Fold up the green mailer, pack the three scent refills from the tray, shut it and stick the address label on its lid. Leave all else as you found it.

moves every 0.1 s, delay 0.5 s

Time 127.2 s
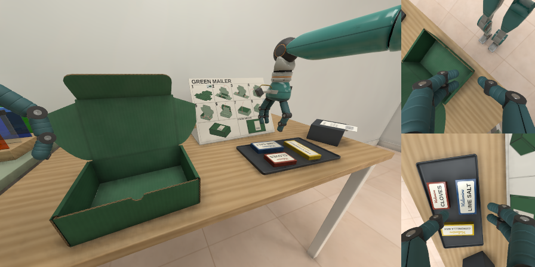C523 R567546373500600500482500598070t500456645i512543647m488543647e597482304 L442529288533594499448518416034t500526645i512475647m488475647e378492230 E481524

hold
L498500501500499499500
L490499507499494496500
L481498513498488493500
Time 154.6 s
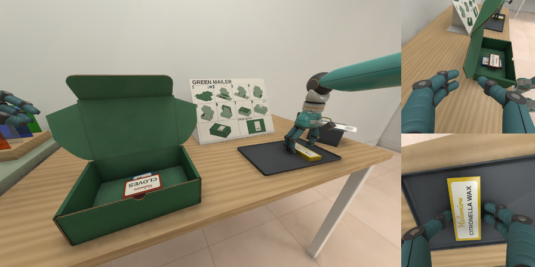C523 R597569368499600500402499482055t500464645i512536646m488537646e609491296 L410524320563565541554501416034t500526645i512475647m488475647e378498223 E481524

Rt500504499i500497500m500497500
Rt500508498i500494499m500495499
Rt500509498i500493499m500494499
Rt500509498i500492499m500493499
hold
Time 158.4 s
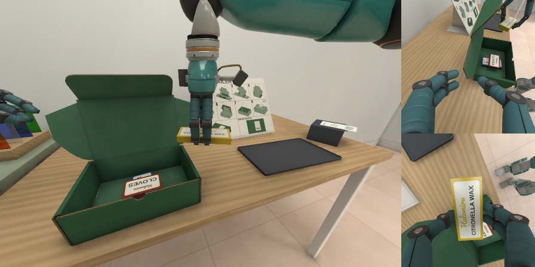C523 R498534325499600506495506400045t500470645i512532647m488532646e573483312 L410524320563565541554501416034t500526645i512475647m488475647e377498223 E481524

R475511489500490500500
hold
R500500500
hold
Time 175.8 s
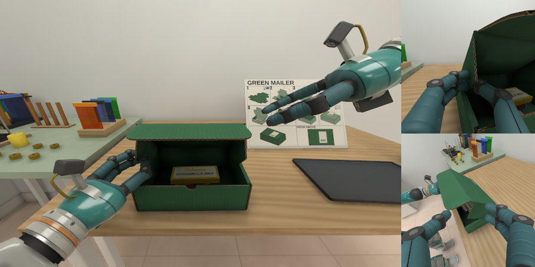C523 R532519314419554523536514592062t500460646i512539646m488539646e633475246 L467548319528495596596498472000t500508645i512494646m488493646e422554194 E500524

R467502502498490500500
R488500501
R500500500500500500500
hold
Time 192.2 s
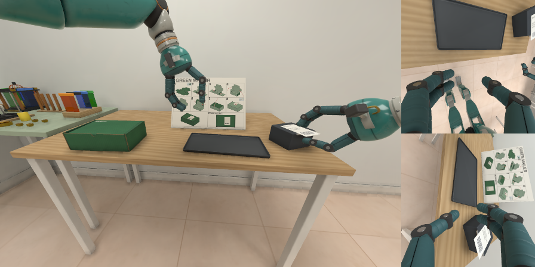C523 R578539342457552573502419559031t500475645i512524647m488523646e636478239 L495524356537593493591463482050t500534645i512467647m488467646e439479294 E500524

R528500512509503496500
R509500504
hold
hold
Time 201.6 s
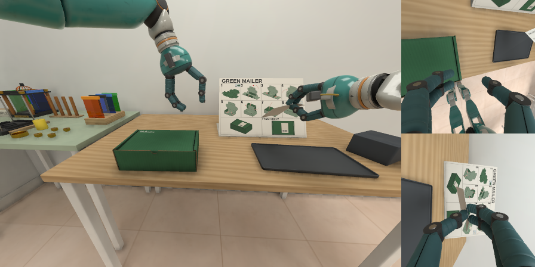C523 R571523354483530594495405530000t500493644i512505647m488507645e624516239 L495524356537593493591463482050t500534645i512467647m488467646e439479294 E500524

B510525498
B509523499
B508520499
B507517499
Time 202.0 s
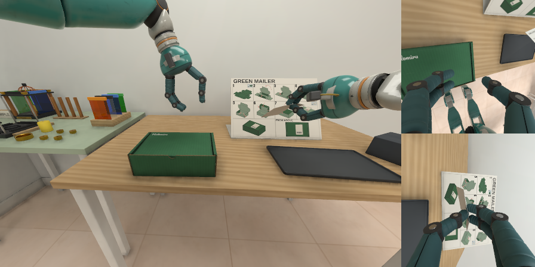C523 R571523354483530594495405530000t500493644i512505647m488507645e624516239 L495524356537593493591463482050t500534645i512467647m488467646e439479294 E500524

B506514499
B504511499
B503508499
B502505500
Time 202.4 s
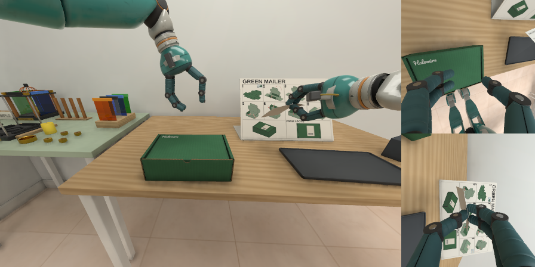C523 R571523354483530594495405530000t500493644i512505647m488507645e624516239 L495524356537593493591463482050t500534645i512467647m488467646e439479294 E500524

hold
hold
hold
hold
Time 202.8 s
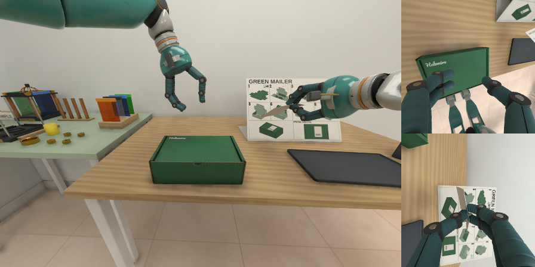C523 R571523354483530594495405530000t500493644i512505647m488507645e624516239 L495524356537593493591463482050t500534645i512467647m488467646e439479294 E500524

hold
R478502494500501500500 L497502500504507498500t500496500i500504500m500504500
R456503487499502500500 L494504499509513496500t500488500i500512500m500512500
R446504484499502500500 L491506499511515496500t500488500i500512500
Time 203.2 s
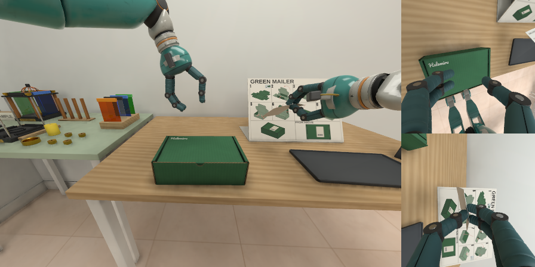C523 R571523354483530594495405530000t500493644i512505647m488507645e624516239 L495524356537593493591463482050t500534645i512467647m488467646e439479294 E500524

R447503485500502500500 L492505499511515496500t500488500i500512500m500512500
R448506485499503500500e462525516 L493505499510516496500t500488500i500512500m500512500
R449506484499504500500e459522517 L493506499510516495500t500497500i500502500m500502500
R449508484499504499500 L493505499510515495500t500492497i500506498m500506498
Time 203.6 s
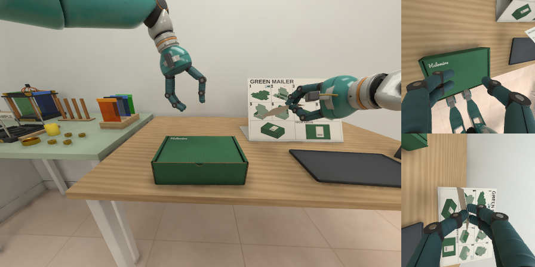C523 R567523353483530594495405530000t500493644i512505647m488507645e622518240 L494524356537593494590462478049t500533645i512467647m488467646e438480294 E500524

R449510484498505499500 L493506499510515496500t500496500i500504500m500503500
R450512484497506500500 L492505499510515496500m500504500
R451515483497507500500t500507497m500493497e447516507 L493505499510515496500i500503501m500503501
R451514483497507499500e447511506 L493505499510515496500t500494498i500505498m500504499
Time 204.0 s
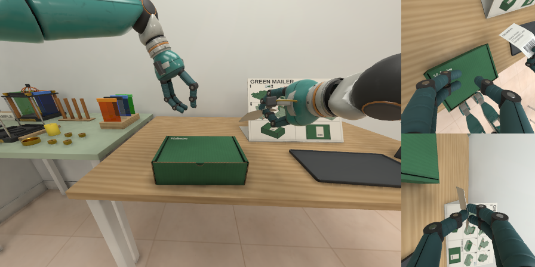C523 R544525346487532594497405532000t500493644i512505647m488507645e607531247 L491526355543590499579462452019t500518646i512482647m488482647e429485293 E500524

R454511484498506499500e450507504 L492505499511516495500t500485493i500512495m500511496
R471507490499504500500e469503501 L492505499511516495500t500501500i500501500m500501500
R491503496 L493507499510515496500i500497502
L494505500510515496500
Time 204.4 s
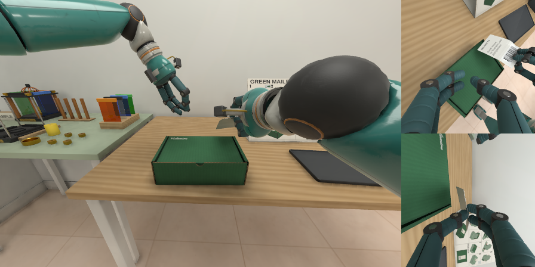C523 R522530339494535594499406535000t500493644i512505647m488507645e586540252 L488528355549587502563466430009t500512645i512487647m488486646e422490290 E500524

L494506499510515496500
L492505499510515496500
L492505499510516496500
L493506500511516496500
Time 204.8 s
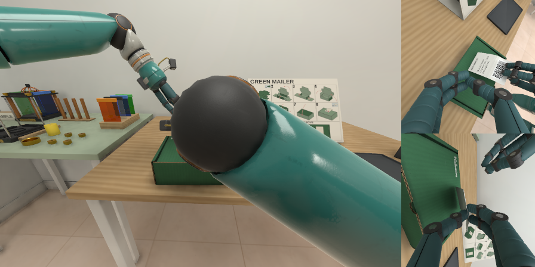C523 R504535333503538593501407538000t500493644i512504647m488507645e567544254 L485531355556583503541475412000t500504642i512494644m488493645e417494288 E500524

L494506500510514496500
L497503500506509497500
L499501500
hold
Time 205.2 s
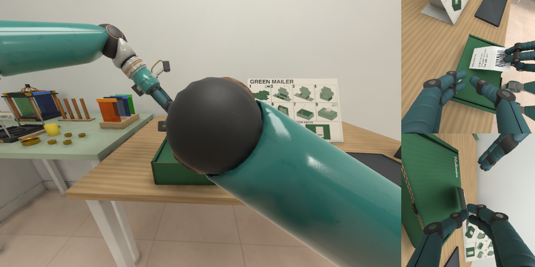C523 R504535333503538593501407538000t500493644i512504647m488507645e566544254 L482533354562578502519488403005t500512645i512490647m488490646e415497286 E500524

hold
hold
hold
hold
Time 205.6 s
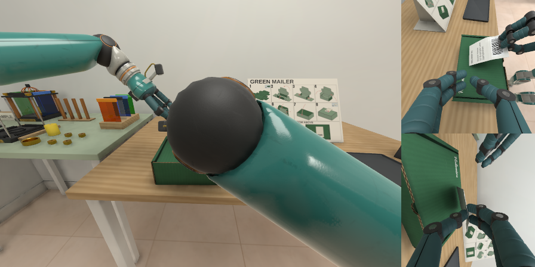C523 R504535333503538593501407538000t500493644i512504647m488507645e566544254 L480535354567574500499500400005t500512645i512490647m488489646e414499285 E500524

hold
R500507501499500500500
R500514502498500500500 L502500500
R500517502498500500500 L514503499
R500516501498500500500 L527505498
R500515500497500500500 L532507498
R500515500496500500500 L532508499
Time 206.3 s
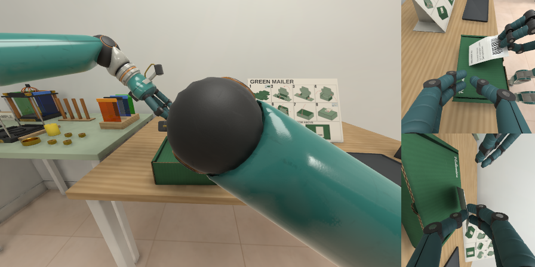C523 R504535333503538593501407538000t500493644i512505647m488507645e566544254 L480535354567574499499500400005t500512645i512490647m488489646e414500285 E500524

R500515498493500500500 L529513499
R500514497492500500500 L526518498
R500509498494500500500 L520524498e512508500
Re502498503 L513526498
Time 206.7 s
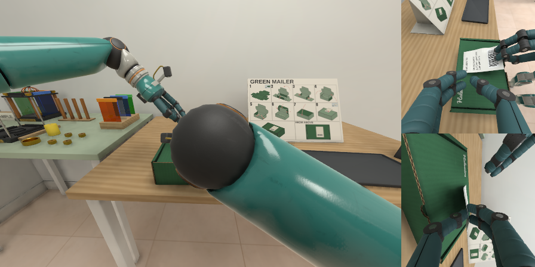C523 R504542334503541591501409541000t500493644i512504647m488507645e567545252 L487536354567574499499500400005t500512645i512490647m488489646e417500286 E500524

L507517499
hold
hold
L499500500
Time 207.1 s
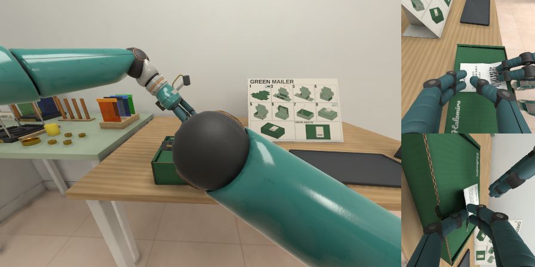C523 R504548333503549587501413549000t500493644i512505647m488507645e566546251 L499543353567574499499500400005t500512645i512490647m488489646e425503287 E500524

hold
hold
hold
L500499500
hold
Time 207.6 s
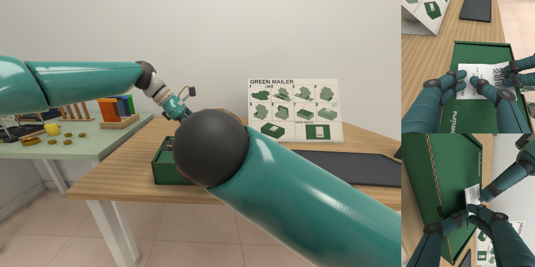C523 R504549333503551586501414551000t500493644i512505647m488507645e566545251 L502549352567574499499500400005t500512645i512490647m488489646e428505287 E500524

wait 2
L500501500
L500504500
L500507500
L500507500
L500507500
L500510500
L499512499m500498502
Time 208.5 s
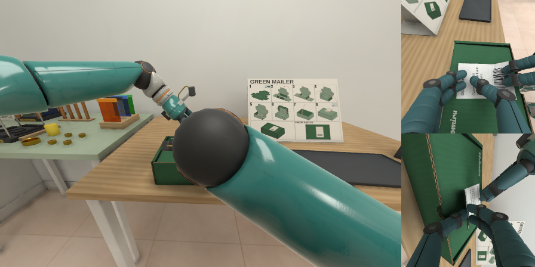C523 R504549333503551586501414551000t500493644i512505647m488507645e566545251 L502549352567574500499501400005t500512645i512490647m488489646e428505287 E500524

L499514498m500496503
L499515498
Lm500494504
Lm500493505
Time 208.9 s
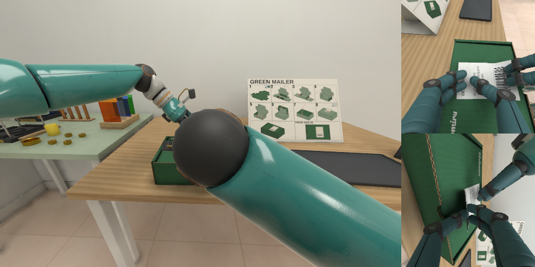C523 R504549333503551586501414551000t500493644i512505647m488507645e566545251 L502550353567574500499501400004t500512645i512490647m488491645e429506286 E500524

Lm500492506
Lm500491506
R500498502t500503499i500495498m500496499 L498515497m500490506
R500495504499499500500t500499500i500499500m500499500 L499516497m500489507
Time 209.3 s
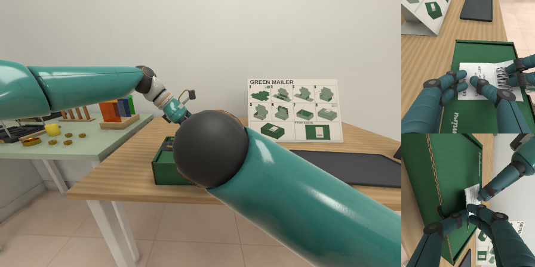C523 R504549333503551586501414551000t500493644i512505647m488507645e566545252 L502551353568573501499502400004t500512645i512490647m488493644e429506287 E500524

R500493505t500498500i500502500m500501500 L499517497m500488507
R500495504500500500500t500498500i500503500m500503500
R500497503496501500500t500497500i500505500m500505500 L499517497m500486507
R500498504489501500500t500493500i500510500m500508500 Lm500485507
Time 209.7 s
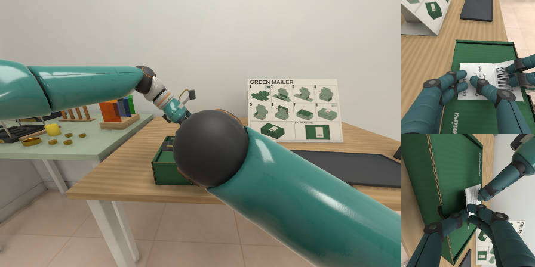C523 R504549333503551586501414551000t500493644i512505647m488507646e566545252 L502551353568573501499502400003t500512645i512490647m488493644e429506287 E500524

R500498504484500500500t500491500 Lm500484508
R500499504482500500500t500491501m500504501 Lm500483508
R500500504482500500500t500493501m500502501
R500500504482500500500 Lm500481507
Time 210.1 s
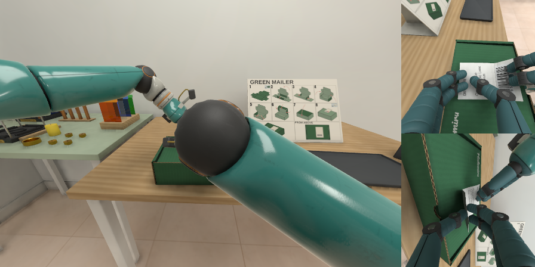C523 R504548334502552585501415552000t500491645i512506647m488508646e566545253 L502551354568573501499503400003t500512645i512490647m488493644e429506287 E500524

R500500504482500500500
R500500504482500500500 Lm500480507
R500500503482500500500t500501500 Lm500479508
R500500503482500501500 Lm500478508
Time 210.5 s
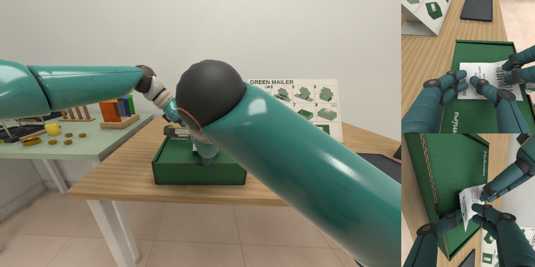C523 R504548335503569573501427569015t500482645i512515647m488515646e560542258 L502550354568573501499503400003t500512645i512490647m488493645e429506287 E500524

R500500501486500501500t500501500 Lm500477508
R500499497493500500500 Lm500476507
R500499495 Lm500475507
Rt500498500
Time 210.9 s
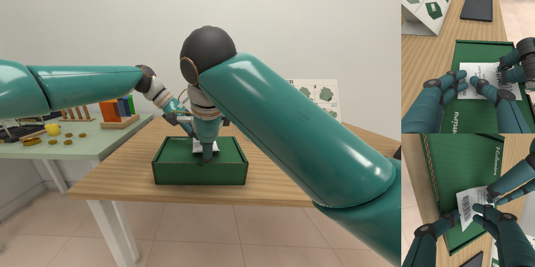C523 R504548335502586551501448586020t500479646i512516647m488516647e554536265 L502550353568573501499502400003t500512645i512490647m488493645e429506287 E500524

Rt500501500 Lm500474508
Rt500502500 Lm500474507
hold
Lm500474507
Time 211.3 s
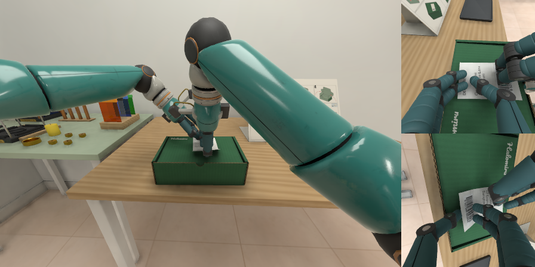C523 R504549335501594534502466594016t500483645i512516647m488516647e549531269 L502550353568573501499502400003t500512645i512490647m488493645e429506287 E500524

Lm500473508
R501502503
R501502504 Lm500473507
hold
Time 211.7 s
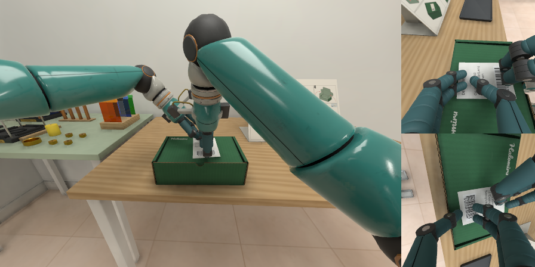C523 R504548333502594534501466594017t500482646i512516647m488516647e549531269 L502550353568574501499502400004t500512645i512490647m488491646e429506287 E500524

Lm500472507
hold
R500501500 L500517499
R500498493e503503499 L499512499m500471508
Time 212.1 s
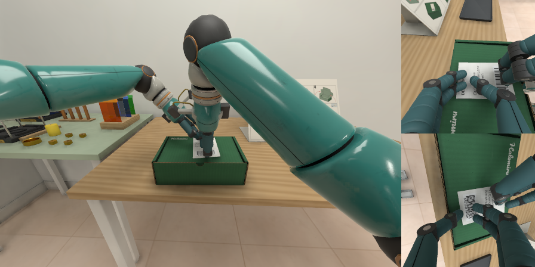C523 R504548334502594534502466594016t500483646i512516647m488516647e549531269 L502550353568574501499502400005t500512645i512490647m488490646e429506287 E500524

R502495487t500496500i500504500m500504500e510503500 L498507499498500502500m500471507
R515491488t500488500i500512500m500512500e536492512 L498506500
R528488491e555481519 L499507501
R536487491e557478515 Lm500480504
R538486490e552479509 Lm500485503
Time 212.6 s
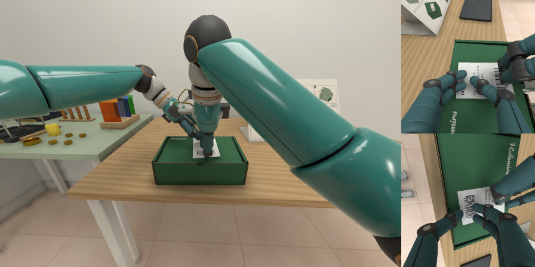C523 R504548333502594534502466594016t500483646i512516647m488516647e549531269 L502550353568574501499502400005t500512645i512490647m488490646e429506287 E500524

R537486491499500500500e547481504 L499505500m500489502
R537486491e544481501 L500500499m500493501
R538486491e544478498 L503498490m500496500
R536486491e543476495 L508497476m500504499
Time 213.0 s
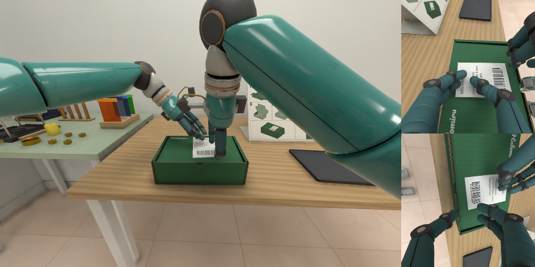C523 R512543327502594534501466594036t500472646i512526647m488526647e563528273 L502549352567575500499502400011t500512645i512490647m488478650e427506287 E500524

R524491493e528483495 L508502473m500515496
R509498497e511494498 L504509479m500516496
R501502500 L502515489m500512496
L500516497m500506498
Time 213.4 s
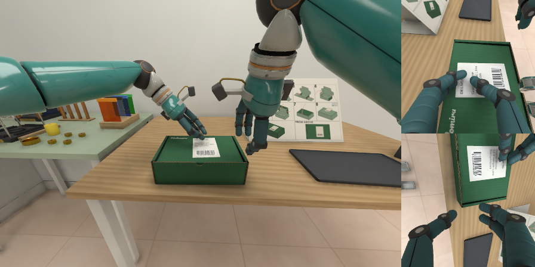C523 R528536322502594534501466594040t500471646i512528647m488528647e584519275 L502548351566575500499501400014t500512645i512490647m488471652e427506286 E500524

L500515498m500504499
hold
hold
L499513497m500503501
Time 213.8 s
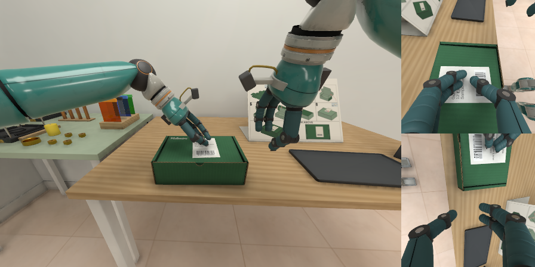C523 R537532320501594534502466594040t500471646i512528647m488528647e597512273 L504550342566575500499501400008t500512645i512490647m488485648e421510283 E500524

R500501501 L499506497
L499497496
L500494488
L500493480
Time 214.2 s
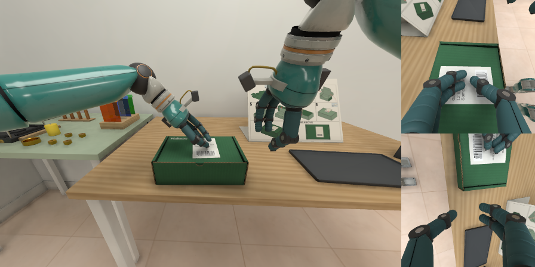C523 R537533320501594534502466594040t500471646i512528647m488528647e597512273 L505550343567574501499503400006t500512645i512490647m488488646e421511282 E500524

L499500478m500500499
L500507482m500499500
L500513489
L500516496m500499500
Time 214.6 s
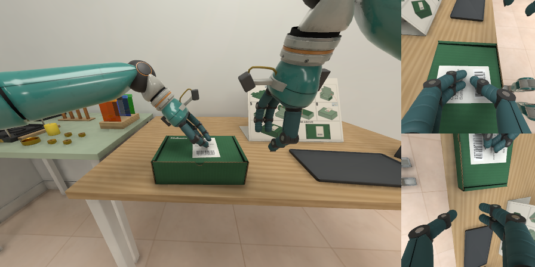C523 R537533320501594533501467594040t500471646i512528647m488528647e596512273 L504549341566575500499501400005t500512645i512490647m488489647e420511282 E500524

L500513499
Lm500498501
Lm500497502
L499511498
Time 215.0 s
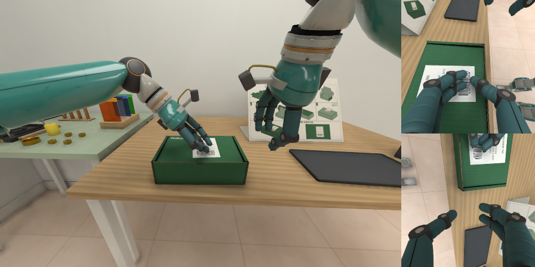C523 R537532320501594534501466594040t500471646i512528647m488528647e597512273 L504549333566575500499501400005t500512645i512490647m488490647e415514279 E500524

L499504498m500497503
L498495498t500504500i500496500m500493503
L489486498t500512501i500488500m500484503
L477478498t500516501i500483500m500479501
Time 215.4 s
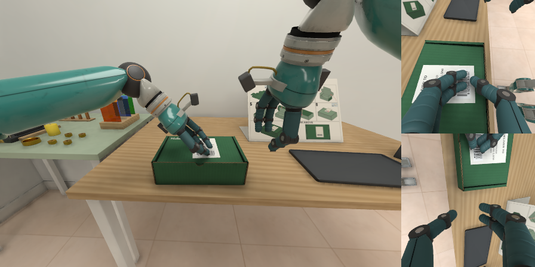C523 R537533320501594534502466594040t500471646i512528647m488528647e596512273 L504551333567574501499502400005t500512645i512490647m488491645e415515278 E500524

L469477497t500513500m500487499
L468480497m500495499e476487493
L469480498m500500499
L469479497
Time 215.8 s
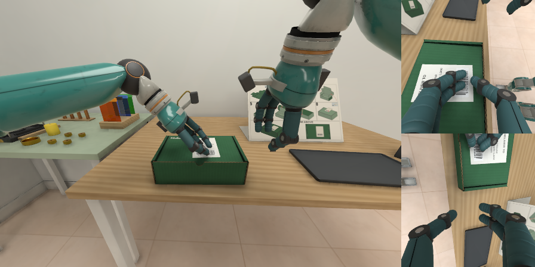C523 R537533320501594533501467594040t500471646i512528647m488528647e596512273 L503549332566575500499501400010t500514645i512488647m488486647e414514278 E500524

L469481496
L470480497
L480486499
hold
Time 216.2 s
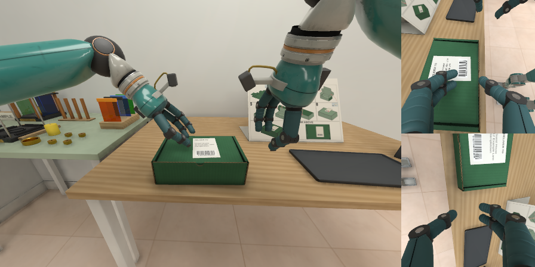C523 R537533320501594534502466594040t500471646i512528647m488528647e597513273 L490539331566575500499501400040t500529646i512473647m488471647e405510276 E500524

L499501500
hold
L500501500
hold
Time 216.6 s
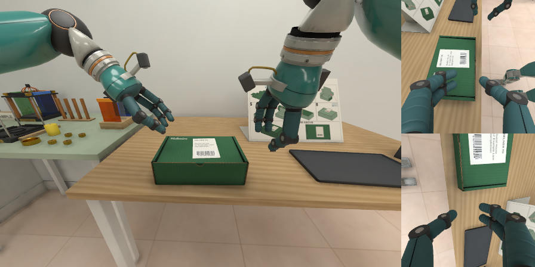C523 R537533320501594534501466594040t500471646i512528647m488528647e597512273 L477530330566575500499501400040t500529645i512472647m488472647e396505273 E500524

hold
R499500498 L501502500
hold
hold
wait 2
